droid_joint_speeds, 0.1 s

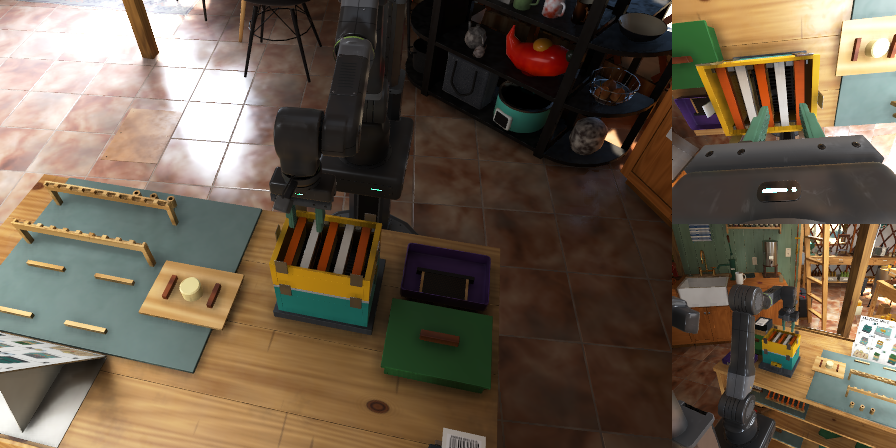R joints -4 29 69 0 83 4, 578 -26 1153, 0 0 -100, 0 -100 0, 43. Torso joints 489. Base. Camera 1162 173 1893, -62 -15 -77, -22 98 -1

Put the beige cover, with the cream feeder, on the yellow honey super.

[0.43, 0.23, -0.22, 0.00, -0.01, -0.43, 0.61, 0.000, 0.000, 0.000, 0.00]
